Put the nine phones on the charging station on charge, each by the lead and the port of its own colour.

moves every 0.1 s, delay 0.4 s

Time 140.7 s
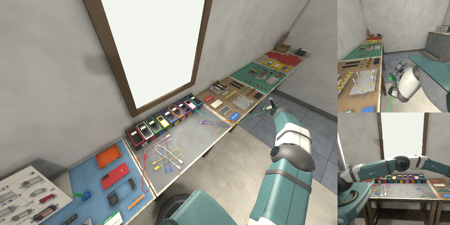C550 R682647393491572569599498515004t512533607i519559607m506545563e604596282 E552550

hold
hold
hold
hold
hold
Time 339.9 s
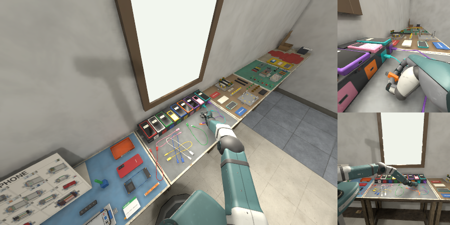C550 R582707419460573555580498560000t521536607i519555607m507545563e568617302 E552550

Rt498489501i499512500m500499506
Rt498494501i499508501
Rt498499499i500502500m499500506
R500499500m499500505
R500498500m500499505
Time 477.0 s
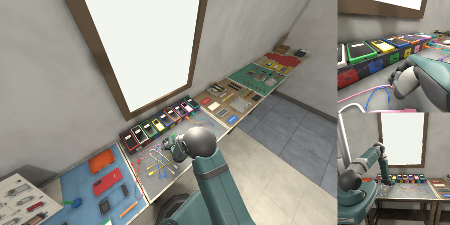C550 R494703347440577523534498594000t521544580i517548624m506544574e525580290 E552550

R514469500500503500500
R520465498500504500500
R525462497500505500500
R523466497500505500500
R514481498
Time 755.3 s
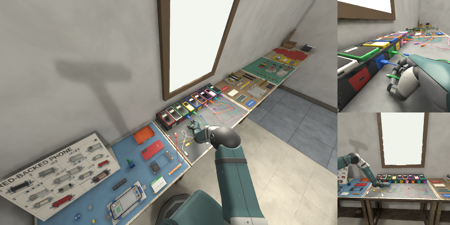C550 R548707392449567554572498570000t517537605i519554608m507545563e554597301 E552550

Rt501492503i499510500m500499507
Rt500491504i498511501m499500509
Rt500494501i499509501
Ri499506500m500500502
Rm500500502
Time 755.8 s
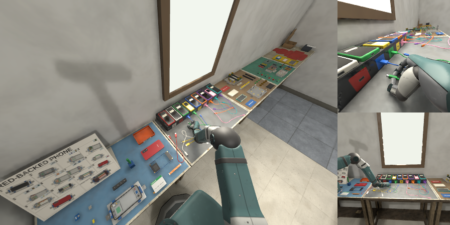C550 R548707393449567554572498570000t517535605i519557607m507543566e554597301 E552550

R500499500m500500502
R500493500m500500503
R500486500499500500500t500501500i500499500
R501481496498499499500t500501500
R503477490497498497500i500498500m500500499
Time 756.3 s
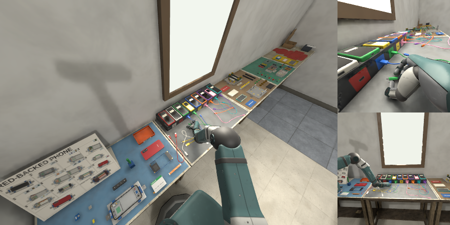C550 R548707392449567554572498570013t518528606i517568608m506543573e554597301 E552550

R506472482494497494500i500498500
R509470474491496492500t500497500i500501500
R511473465490494490500i500501500
R512477459489493488500
R513482457489491487500
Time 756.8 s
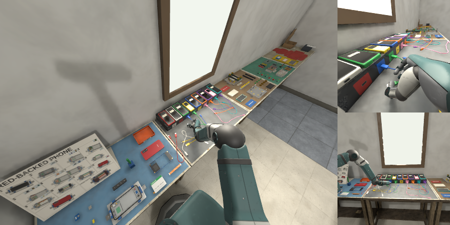C550 R549698390451570551571498571011t518529606i517567608m506543575e555585297 E552550

R513485457489490487500
R512488457490490487500
R512488458491489488500
R511488460491488488500
R510489465492489489500
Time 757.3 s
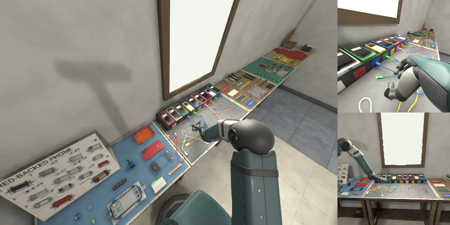C550 R556686367463588530560498580015t518526606i517568608m506543574e557565285 E552550

R507494478495493493500
hold
hold
hold
R491502498499494497500
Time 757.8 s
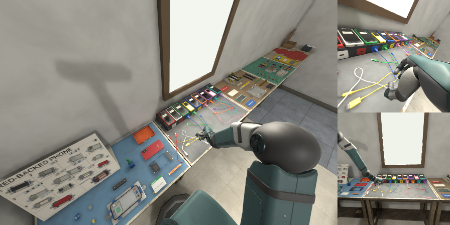C550 R562681349476596513546499589015t518526606i517568608m506543574e559553275 E552550

R483504496497487493500
R480505496497484491500
R480505496497484492500
R480505496498484492500
R479505496498484492500
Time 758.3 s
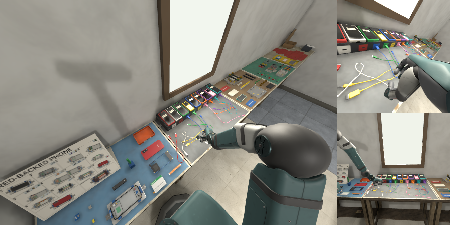C550 R560682348479597510539499592015t518526606i517568608m506543574e557553275 E552550

R480505496499484492500
R480505495499484492500
R480505495500484492500
R480505495501484492500
R480505496501484492500
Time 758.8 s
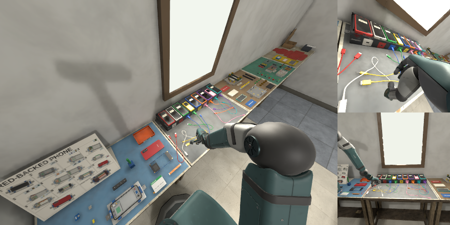C550 R550685345493600501511500599015t518526606i517568608m506543574e553554276 E552550

R480504496502484492500
R479504496503484492500
R481505495503486493500
R487503497502491496500
hold
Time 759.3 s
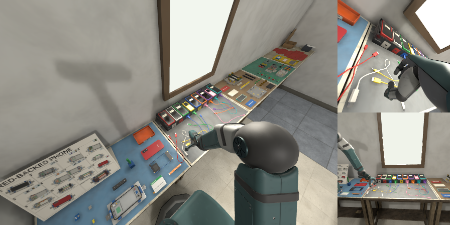C550 R541687343509600502482500598015t518526606i517568608m506543574e547555277 E552550

hold
hold
B504500500
B513500500
B521500499
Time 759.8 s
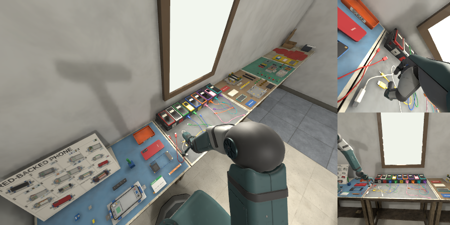C550 R535689342516598508466498594015t518526606i517568608m506543574e544556277 E552550

B519500499
hold
hold
hold
hold
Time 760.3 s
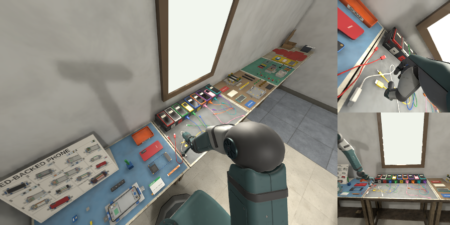C550 R535689342516599507466498594015t518526606i517568608m506543574e543556276 E552550

hold
hold
hold
hold
R501515501499502501500
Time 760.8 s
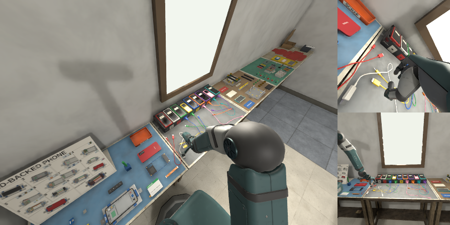C550 R535689342516598507466498594015t518526606i517568608m506543574e544556277 E552550

R501530501499503502500t500501500
R501535501499503502500
R501529501499503502500
R500523500
R500519498
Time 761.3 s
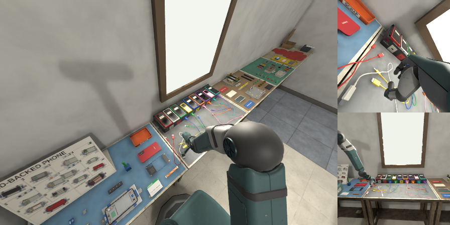C550 R535693342515599506468499595015t518526606i517568608m506543574e544560282 E552550

R502512495
R503506491
R503504491
R502505495
R501504498
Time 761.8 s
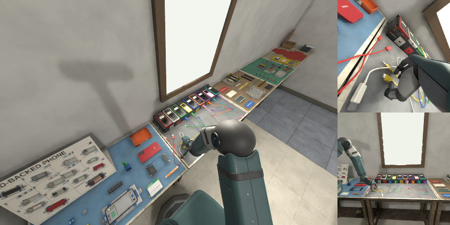C550 R535706342513599505471499596014t518527606i517568608m506543574e544569288 E552550

hold
Ri500500501
Ri500499501
hold
R500503499t500505500i500495501
